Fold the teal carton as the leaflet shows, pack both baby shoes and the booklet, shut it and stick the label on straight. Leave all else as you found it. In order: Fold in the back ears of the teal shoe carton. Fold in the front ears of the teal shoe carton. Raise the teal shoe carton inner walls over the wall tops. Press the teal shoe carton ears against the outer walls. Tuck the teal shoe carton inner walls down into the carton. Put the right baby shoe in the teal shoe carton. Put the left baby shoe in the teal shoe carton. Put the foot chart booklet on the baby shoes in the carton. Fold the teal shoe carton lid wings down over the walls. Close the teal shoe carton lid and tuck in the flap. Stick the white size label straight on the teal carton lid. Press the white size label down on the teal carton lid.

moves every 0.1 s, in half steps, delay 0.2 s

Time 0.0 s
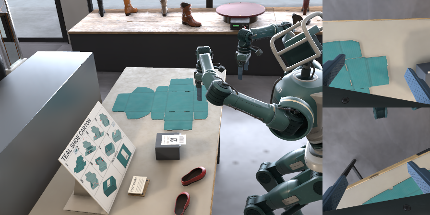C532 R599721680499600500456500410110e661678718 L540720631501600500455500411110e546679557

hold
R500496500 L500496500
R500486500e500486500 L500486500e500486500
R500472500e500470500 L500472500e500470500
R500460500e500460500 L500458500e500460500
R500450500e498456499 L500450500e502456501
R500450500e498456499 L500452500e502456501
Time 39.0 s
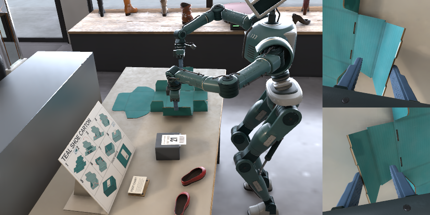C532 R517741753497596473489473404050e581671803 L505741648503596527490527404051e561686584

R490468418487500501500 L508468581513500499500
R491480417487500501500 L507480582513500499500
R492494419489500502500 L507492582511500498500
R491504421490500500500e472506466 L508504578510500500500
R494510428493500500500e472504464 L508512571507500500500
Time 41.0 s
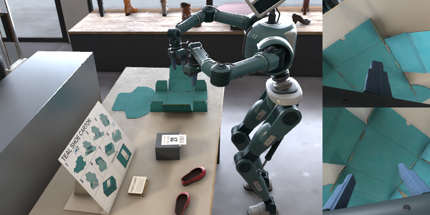C532 R513727718508599486560484422080e562665775 L530728672495599511422503438000e554678594

R503558471504448508500 L551558486486550524500
R501558470503446509500e489520470 L551558486486550524500
R501560470503446509500 L552558484486548524500
R502554472504450508500 L548552487487544523500
R502534482504470505500 L529530493493528514500
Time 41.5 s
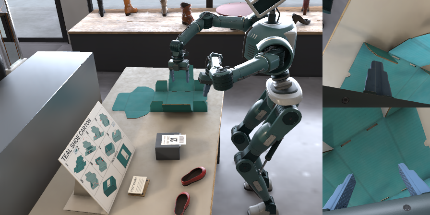C532 R514743711504600497594496466080e559672767 L546745667473596503404473488000e556682591

R500510493501490503500 L510510500497510505500
hold
hold
hold
hold
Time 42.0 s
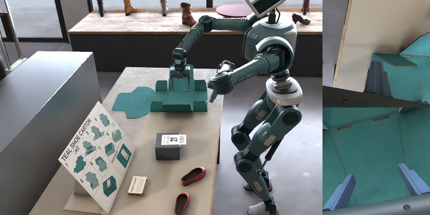C532 R514750707500600500599500490080e557675763 L553752665463593504408462511000e556687591

R499534502
R499568502 L500504500
R500576500 L497526501
R500566500 L494548501e499520502
R499554502 L487542501e499514504
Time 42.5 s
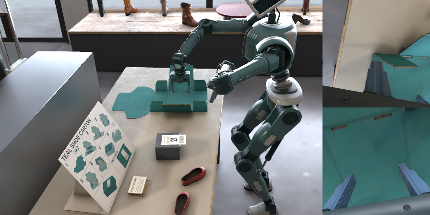C532 R514760707500600500599500489080e557680762 L552753665463593504408463510000e556687591

R499540502 L480522501
R502528501 L479500503
L477484501
L474470502
L469466503
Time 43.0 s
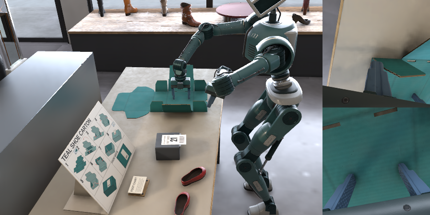C532 R513767707499600500599501489079e557686760 L549759666463593504408463510000e556689592

L462466503
L453464505
L446468504
L441472506
L436480505
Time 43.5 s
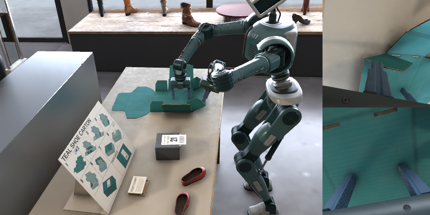C532 R513767707499600500599501489079e557686760 L540750667463593504408463511000e556684591

L435488507
L438498506e493490510
L438504506
L431496506
L418488507
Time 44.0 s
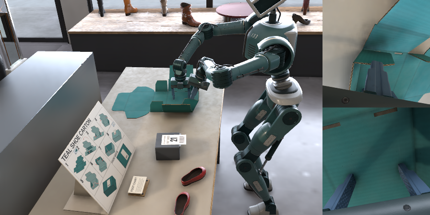C532 R513767707499600500599501489079e557686760 L527746668463593504408463510000e555680593

L406488511
L400494512
L397500512e480498544
L396506511500502500500
L396508511
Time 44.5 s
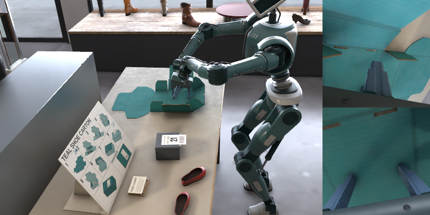C532 R513767707499600500599501489079e557686760 L501743671463593505408463510000e551679600

L397508512500500500500
L394508513
L402508513
L441506508
L481504504
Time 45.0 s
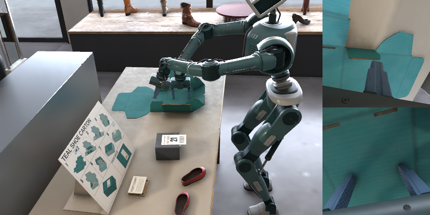C532 R513767707499600500599501489079e557686760 L473745674463593505408463510000e546683617

hold
hold
L496504499498500499500
hold
L492518502
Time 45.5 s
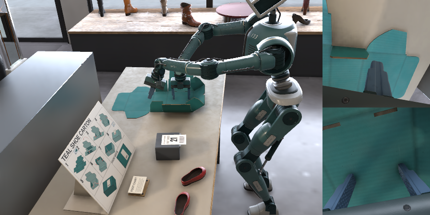C532 R513767707499600500599501489079e557686760 L468745675462593505408462511000e545684624

L481542504
L475558505
L475560505
L489544502
L510516500e502496482
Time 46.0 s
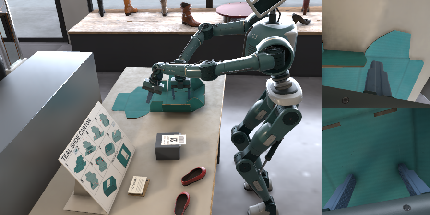C532 R513767707499600500599501489079e557686760 L465753676463593504408463511000e545689630

L521492495
L522480496
L526474498
L530470499
L537470496
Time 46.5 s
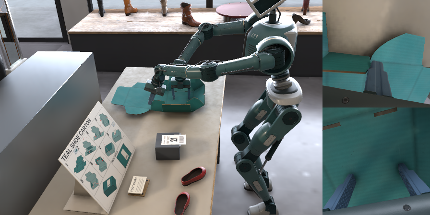C532 R513767707499600500599501489079e557686760 L468753675462593504408462511000e545689627

L543470493
L551478493
L553486493501500498500e510480454
Re498510492 L555494494e508482460
L552502494
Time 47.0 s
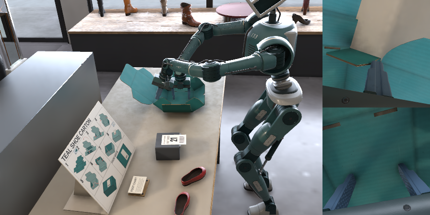C532 R513767707499600500599501489079e557686760 L480745674462592504408462511000e546683615

L545508494
L538516494
L531522497
L524526497
L514526497
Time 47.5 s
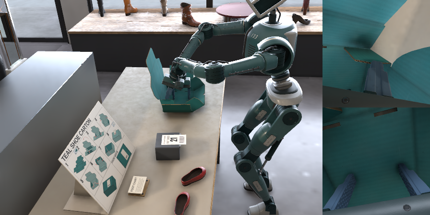C532 R513767707499600500599501489079e557685760 L493745672462592505408462511000e549680606

hold
R504502501 L496516499
R506458502501502498500
R521424512500502500530
R550424529501500503500e516436562
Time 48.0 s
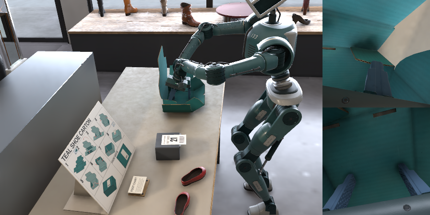C532 R514766707500600500599500489080e557685760 L497747672463593504408463511000e549681604

R572444544e524444575
R577460550500500500500e532454577
R564474556499500502500e535466572
R541488564e535484565
R512494561501500498500
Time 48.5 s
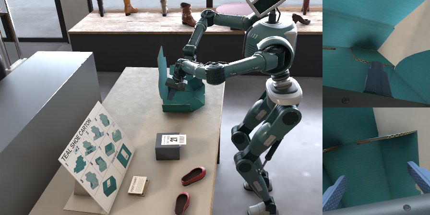C532 R530750716497600500599503489110e562671777 L497747672463593504408463511000e549681604

R491496549
R474492531501500498490
R460488516
R452488506500500500476
R449494504
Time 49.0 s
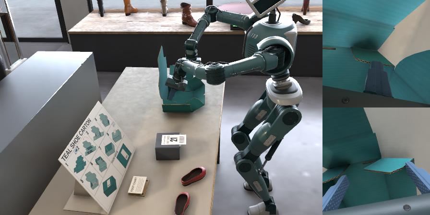C532 R530747729497600500599503489101e569669789 L497747672463593504408463511000e549681604

R449504504500500500478
R453516505
R462524506
R473532504
R484534502
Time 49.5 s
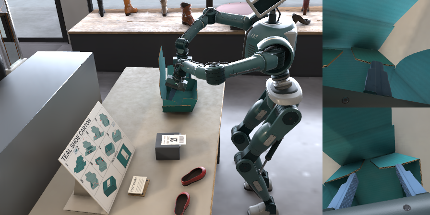C532 R517745730498600500599502488070e566671784 L497748672463593504408463511000e549681604

R496530502
L496498499
L498470499499498497500
L516442491502488489500
R509526501e502508504 L542426480506470477500e508460481
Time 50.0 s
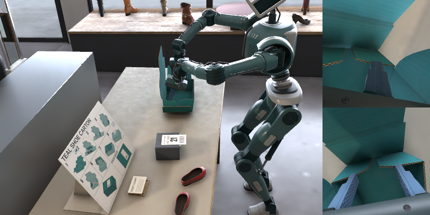C532 R514747731498600500599502489068e565672782 L497747672463593504408463511000e549681604

Re498502499 L551432472511458469540e514466473
L539446464517452471540e520482460
L521462459524450475540e524492454
L505472457528450480540
L496478456528452483540
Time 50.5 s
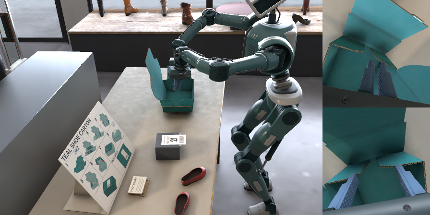C532 R513747731497600500599503488069e565671782 L507730665483598506404485476013e552674597

L492482456528452483540
L490484454529450486535
L488486453529450486500
L485492451528450488500
L480504448526448491500
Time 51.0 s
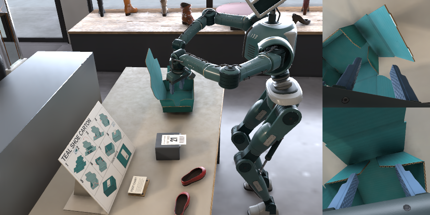C532 R513747731497600500599503488069e565672782 L506724652490596528426512434058e561676583

L476520440523448494500
L470536434521446497500e543514462
L466544429520444499500
L465546428519444501500
L472536445513458502500
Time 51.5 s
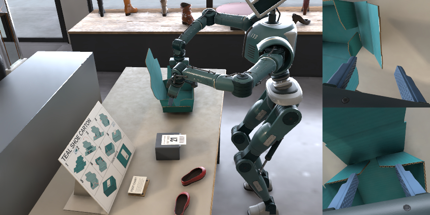C532 R513747731497600500599503488069e565672782 L500727637480589542463533413070e572680572

L488518475506482502500
L496504495
hold
hold
R509526501499500497492
R510526500501500496482
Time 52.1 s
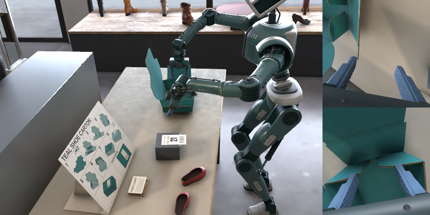C532 R513747731497600500599503488069e565672782 L494734626467584544489542410070e579683567

R507524500500500493500
R504522501500500493486
R504518501499500494500
R502514501501500496500
hold
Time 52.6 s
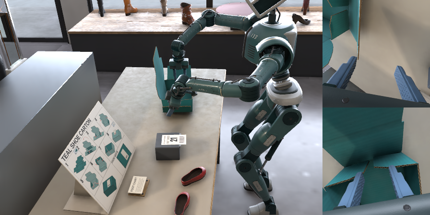C532 R514748731502600500599498488042e564673781 L495734626467584543489542410070e579683567

R502514501
hold
R502514501498500499500
hold
hold
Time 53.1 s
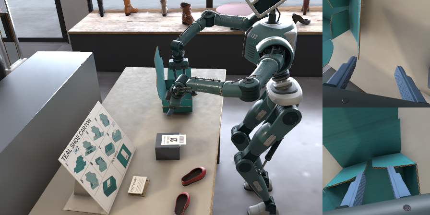C532 R514748731504600500599496488041e563673780 L495734626467584543489542410070e579683567

L501544498500494500500
L504580501500492500500
L505568518
L503530541500498500500
L503494556e478490514
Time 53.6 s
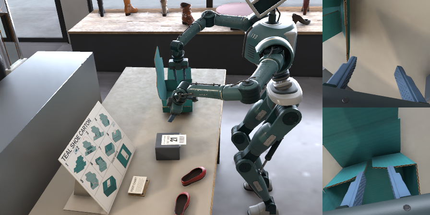C532 R514748731504600500599496488041e564674780 L495742626466584542492542410070e579685567

L503470560e478484514
L500462563
L502468564
L504474568494500501500
L503478570490500500500
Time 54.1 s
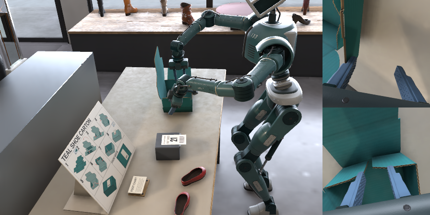C532 R514748731504600500599496488041e563673780 L496740642466584542493542410070e574684571

L502486572486500500500
L503492570482500502500e450480553
L503500570481500504500
L503508567479500503500
L503522563478500500500
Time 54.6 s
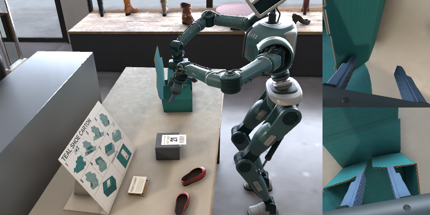C532 R514748731504600500599496488041e563673780 L498735661465588531492530405070e562681582

L502534557477500501500
L501538544479500503500
L500540532483502500496
L500544517486502500500
L501546506486500500486e490510529
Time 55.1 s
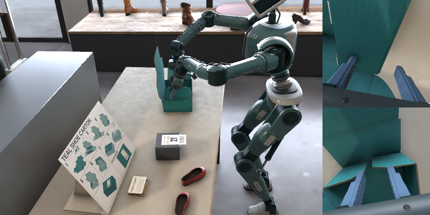C532 R514748731504600500599496488041e563674780 L499742676463592512492510401070e551680600

L499548497488500499500e494508520
L500548493493500500480
L500546490
L499544487498502499480
R502514501 L498540482
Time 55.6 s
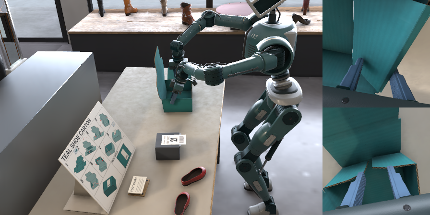C532 R514748731504600499599496488041e563673780 L499754676462593503492500400042e548684608

L498530482
L497516486
L498506492
hold
hold
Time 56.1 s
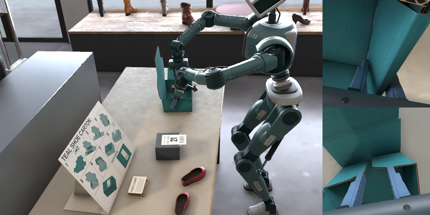C532 R514748731504600499599496488040e563674780 L499760673462593504491501400027e549688606

L499506494498498499473
hold
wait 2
L497506493
R497504501 L497502501500500500500
hold
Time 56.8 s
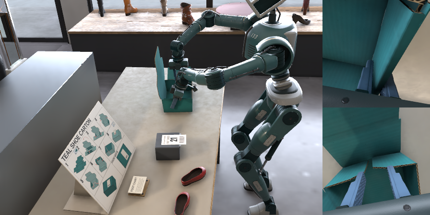C532 R514748731505600499599495489041e563673780 L499760672463593504493501400009e550688605

hold
R500502500
hold
R500500500
R499480502499502502500
R498454503499504504500
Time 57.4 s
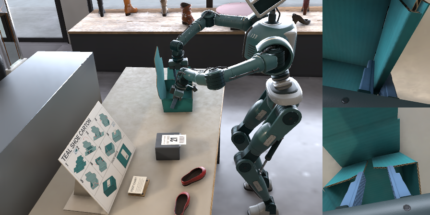C532 R514748731505600500599495488041e563673780 L499760672463593504493501400009e550688605

R496438509500516514500
R492434519498532528529 L500502500
R492444533492544526500e538462550
R495456540485550514500
R498468542477552501500
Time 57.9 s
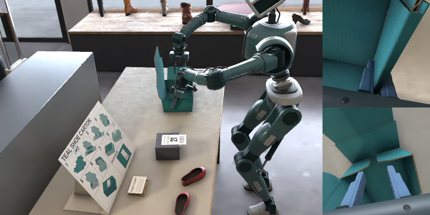C532 R513736733493600499597507475044e568667786 L499760672463593504493502400009e550688605

R500476543472550495500
R500482546471548493500
R500484546471548490500
R497486547470548491500e541510540
R496488548471548493500e540510537
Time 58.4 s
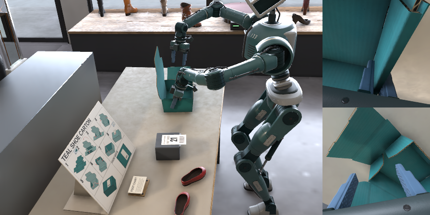C532 R513727745486597483574499433070e579665800 L499760672463593504493502400009e550688605

R493496553473548494500e541516535
R489510558473550496500e542520534
R487526566477552501500e544524532
R482538572482554502500e541526528
R480544576483554503500e537524523
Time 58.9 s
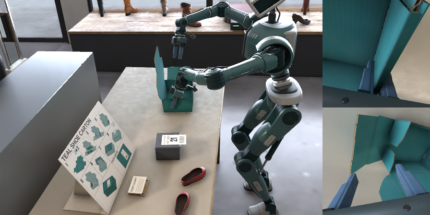C532 R512725759479591464535473410070e590669810 L499760672463593504493502400009e550687605

R479542573482552505500e537520520
R488530550488536504500
R496512519
hold
hold
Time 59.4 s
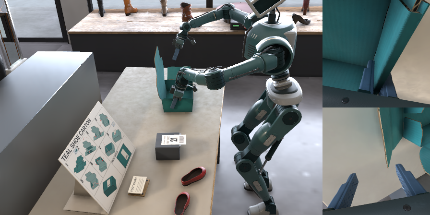C532 R507735778459584464493458410070e600675816 L499760672463593504493502400009e550688605

hold
hold
R498500499
hold
R498500499
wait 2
R502542511498500499500
R504580519
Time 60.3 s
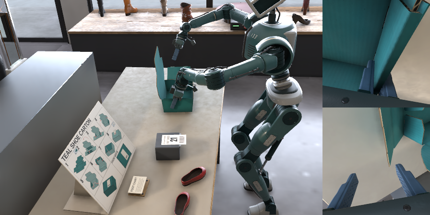C532 R507735778459584464493458410070e600675816 L499760672463593504493502400009e550688605

R502582501
R498554474
R498512457e480494491
R497474447
R495456443
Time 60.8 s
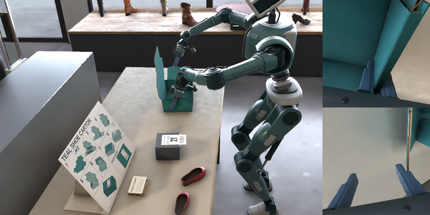C532 R507750777459584464493457410070e598681815 L499760672463593504493502400009e550688605

R494458441501500498500
R494464438
R495470436503500499500
R495478433507500500500
R493484432513500499500e456468465
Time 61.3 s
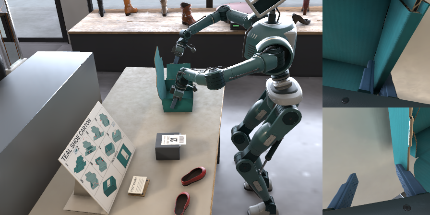C532 R506741762460584464493458410070e593675812 L499760672462593504493502400009e550688605

R495490433516500498500
R496494432518500498500
R495504433520500499500
R495512436523500499500
R496526442523500499500
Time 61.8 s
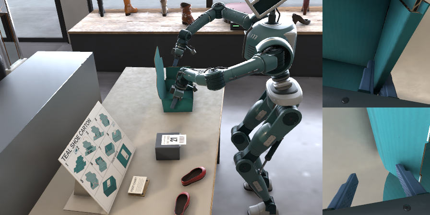C532 R504737743461588474492469405070e581668802 L499760672462593504493502400009e550688604

R496536446520500499500
R497538459517498500500
R499538473516498498495
R501542488516500498500e477506463
R499544497516500498485e479508464
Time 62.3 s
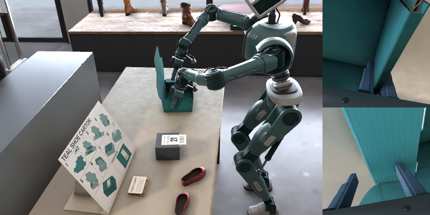C532 R503743728462592493492489401070e568667786 L499760672462593504493502400009e550688604

R501546503
R502544508506500499480
R502544511
R503542514500500500482
R502538516
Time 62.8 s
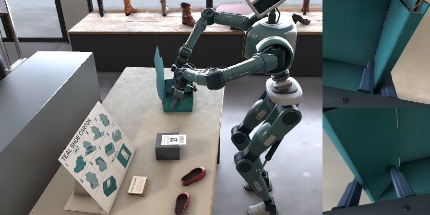C532 R503755727463593503491499400045e563670779 L499760672462593504493501400009e550688605

R502530518501498498497
R500514514
hold
R499500504500502500500
R499500504500502500474
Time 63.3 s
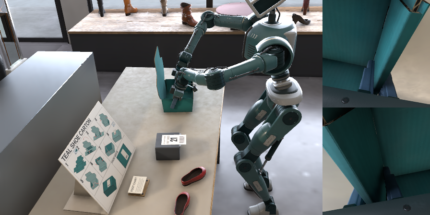C532 R503762731463593503492500400026e563675780 L499760672462593504493502400009e550688605

hold
R499500504
hold
hold
hold
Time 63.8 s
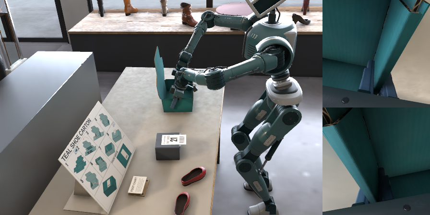C532 R504762732463593503491500400009e564675781 L499760672462593504492502400009e550688605

R498510499500500500507 L498518503498500499507
R499522502 L497532505496502499500
R499532502e496512492 L497544505
R499540502500500500507 L499548504498500499507
R502542501500500500507 L501542506
R502548501 L502544504
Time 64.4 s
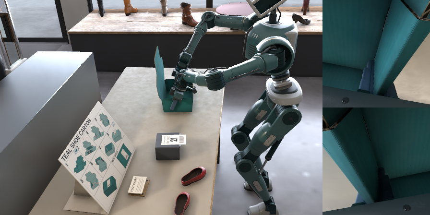C532 R503764732463593503492500400010e563676780 L498764673462592504492501400010e549689606

R502548501 L499542504
hold
L499540504
hold
hold
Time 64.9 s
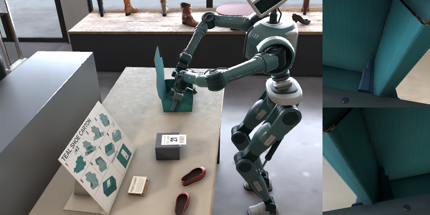C532 R503765732463593503492500400010e563676780 L498765673463593504492501400010e549691607

hold
R500542507509500501519 L498540499489502502519
R501540513517500500500 L497540493482502502500
R500540517523500499500 L498540489476500503500
R500538517523500501500e492528480 L496538488475498505500e498514525
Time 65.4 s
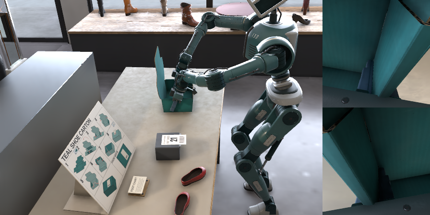C532 R503765732464593505492503400014e563676779 L498765672463593501491497400017e549691607

R498538513517500504500e495530489 Le494506527
R499538509 L497538498491498506500
hold
hold
hold
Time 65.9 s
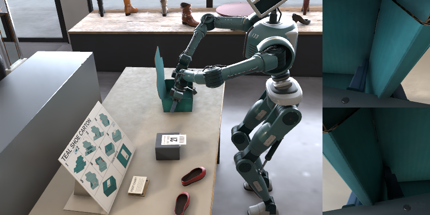C532 R504765734465593515493513401029e562678776 L498765670463593491491487401029e548689612

R497524501497502505500 L497522505502498504500
R496510495488502504500 L496506509512498503500
R496496492484502506500 L495490514517498504500
R496484492483502508472 L495478514515498506472
R496484492 L495480507509498504500
